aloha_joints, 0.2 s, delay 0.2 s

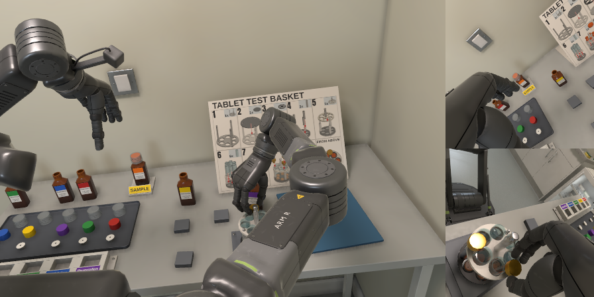R joints 91 38 -94 49 126 -101 -114, 521 -292 108, 1 1 -100, -60 80 0, 25, tips 14 27 124, 24 66 126, 6 66 125, -10 40 62, -22 40 56. L joints 112 11 -64 92 73 -113 74, 438 -11 407, 0 0 -100, -100 0 0, 96, tips 15 12 123, 21 -106 124, 4 -106 125, -13 -107 122, -28 -104 102. Torso joints 303. Base. Camera -198 -300 721, 85 8 -51, 2 -99 -11
[1.961, 0.198, -1.109, 1.611, 1.280, -1.967, 1.293, 1.00, 0.015, 0.012, 0.123, 0.021, -0.106, 0.124, 0.004, -0.106, 0.125, -0.013, -0.107, 0.122, -0.028, -0.104, 0.102, 1.581, 0.657, -1.636, 0.854, 2.204, -1.764, -1.982, 0.26, 0.014, 0.027, 0.124, 0.024, 0.066, 0.126, 0.006, 0.066, 0.125, -0.010, 0.040, 0.062, -0.022, 0.040, 0.056, 0.303, 0.000, 0.000, 0.000]

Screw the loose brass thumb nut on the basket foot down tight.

[1.961, 0.197, -1.110, 1.611, 1.280, -1.967, 1.293, 1.00, 0.015, 0.012, 0.123, 0.021, -0.106, 0.124, 0.004, -0.106, 0.125, -0.013, -0.107, 0.122, -0.028, -0.104, 0.102, 1.583, 0.617, -1.641, 0.802, 2.175, -1.826, -2.062, 0.26, 0.014, 0.027, 0.125, 0.024, 0.066, 0.126, 0.006, 0.066, 0.126, -0.010, 0.041, 0.064, -0.021, 0.039, 0.059, 0.303, 0.000, 0.000, 0.000]
